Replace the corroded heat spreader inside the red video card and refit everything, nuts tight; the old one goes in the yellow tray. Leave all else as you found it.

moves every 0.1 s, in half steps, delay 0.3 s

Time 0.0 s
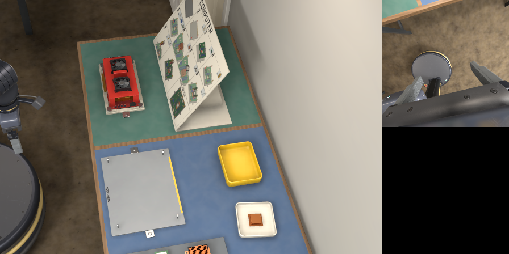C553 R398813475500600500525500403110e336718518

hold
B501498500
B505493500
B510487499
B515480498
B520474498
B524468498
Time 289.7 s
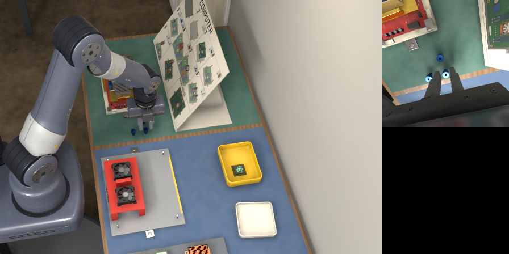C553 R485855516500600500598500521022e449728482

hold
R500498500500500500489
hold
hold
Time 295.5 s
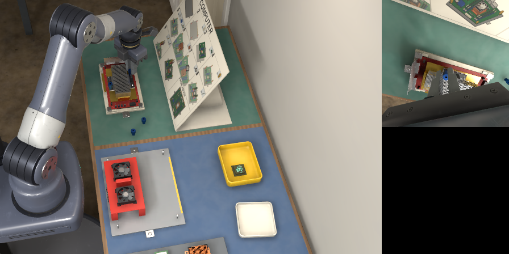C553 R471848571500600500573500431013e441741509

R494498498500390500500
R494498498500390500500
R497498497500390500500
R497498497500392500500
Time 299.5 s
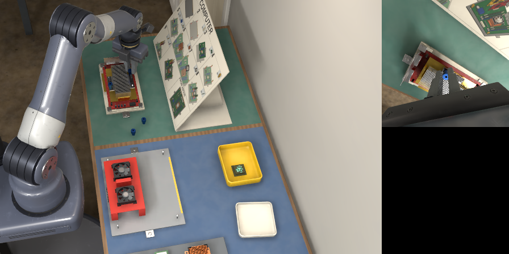C553 R470848571500600500582500443014e441741508

R496498499500382500500
R494500498500384500500
R495500496500382500500
R495498496500382500500
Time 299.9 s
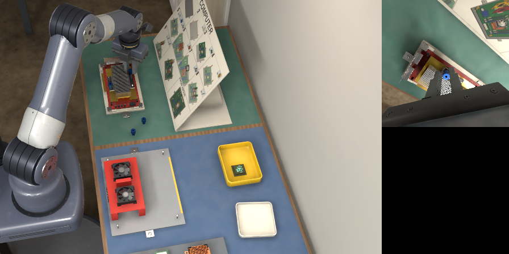C553 R470848571500600500595500469020e440741508

R495498495500382500500
R495498495500382500500
R497498495500398500491
R499498498500478500500
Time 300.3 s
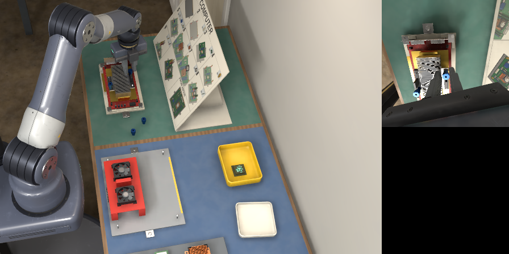C553 R469848571500600500584500554020e440741508

R502498501502564499500
R503498503502602499500
R504498501500612500497
R504498501500610500497
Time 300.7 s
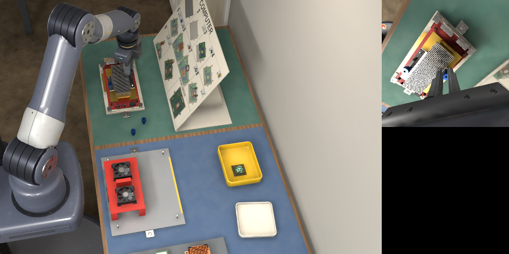C553 R468848570500600500540500592013e440740508

R504498499500612500497
R504498499500612500497
R505498497500610500497
R503498497500610500500
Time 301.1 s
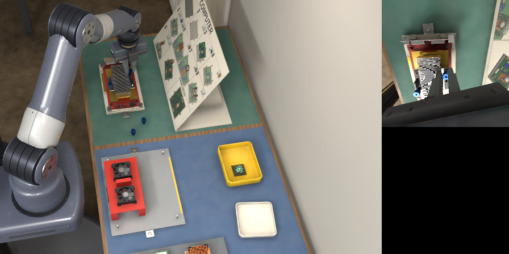C553 R469848571500600500594500535013e440741508

R503498497500602500500
R501498496500564500500
hold
R499498498500504500500
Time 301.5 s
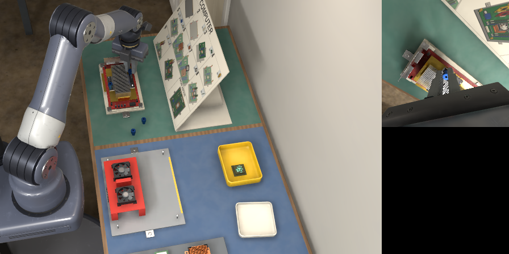C553 R470848571500600500588500453013e441741508

hold
hold
R496498499500452500507
R496498501500406500500
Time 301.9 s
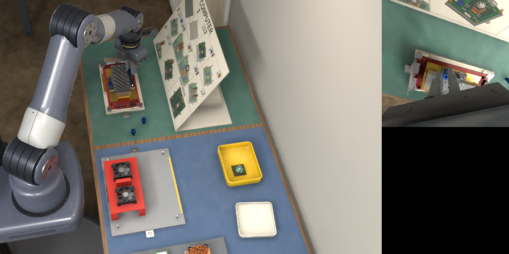C553 R471848571500600500572500430013e441741508

R494498500500390500500
R494498498500390500500
R495498496500390500500
R497500497500390500500
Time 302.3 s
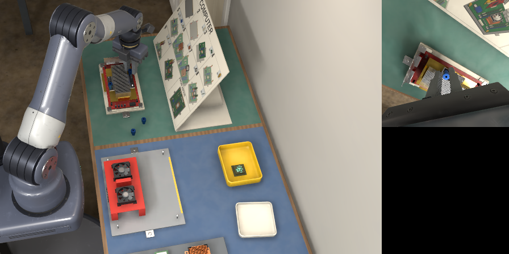C553 R470848571500600500591500459020e441741509

R497500497500388500500
R495498495500390500500
R495498495502390501500
R497498495500406500491
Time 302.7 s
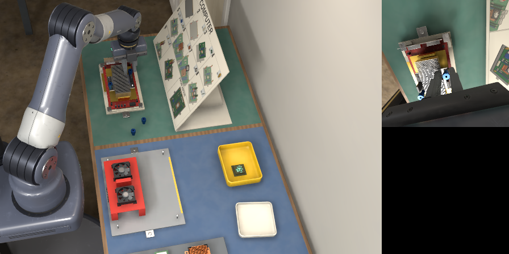C553 R469848571500600500592500540020e440741508

R501498498500486500500
R502498501500572500500
R503498503500610500495
R504498501500616500500
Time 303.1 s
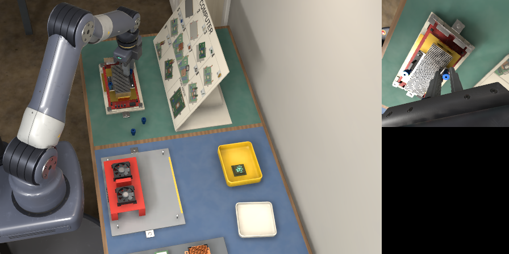C553 R469849570500600500536500593018e440740508

R504498501500618500500
R504498499500620500500
R504498499501618498500
R505498497501618498500
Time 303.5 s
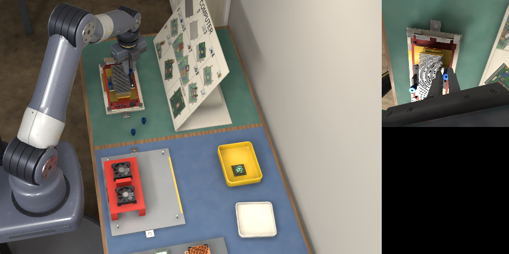C553 R469848571500600500581500559014e440741508

R503498497500618500500
R503498497502600501510
R499498498502518501506
R496498499500430500500
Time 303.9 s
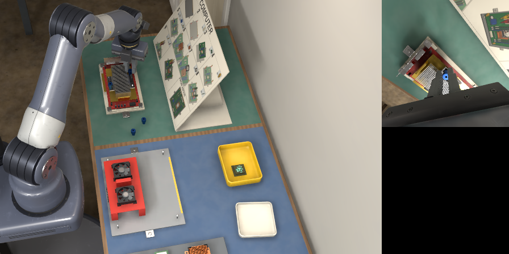C553 R470849571500600500593500462014e440741509

R496498501500390500500
R496498499500382500500
R495500496500380500500
R495500496500382500500
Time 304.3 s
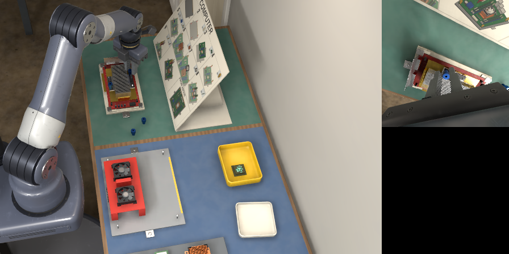C553 R470848571500600500586500448020e441741508

R495498496500384500500
R495498496500382500500
R495498495500382500500
R497498495500398500491
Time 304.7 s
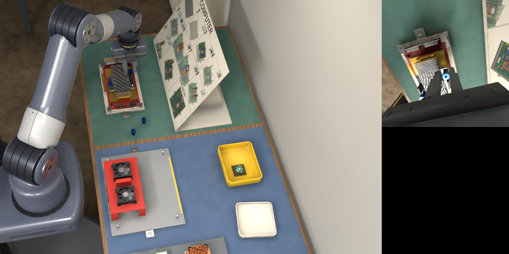C553 R469849571500600500594500534020e440741508

R499498498500480500500
R500498500500570500500
R503498503502612501500
R504498501501618498500
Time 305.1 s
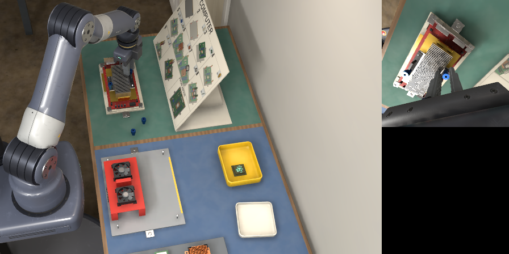C553 R469848570500600500536500593019e440740508

R504498501500620500496
R504498499500618500500
R505498497500616500500
R505498497500618500500
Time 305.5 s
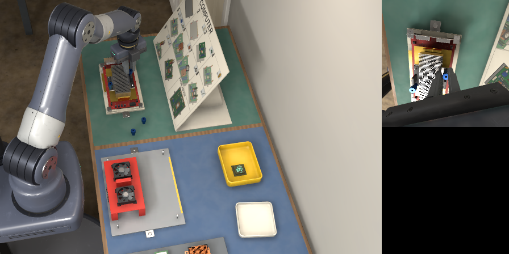C553 R469848571500600500587500550014e440740508

R504498495500618500500
R503498497500602500510
R499498498500518500507
R496498499500430500500
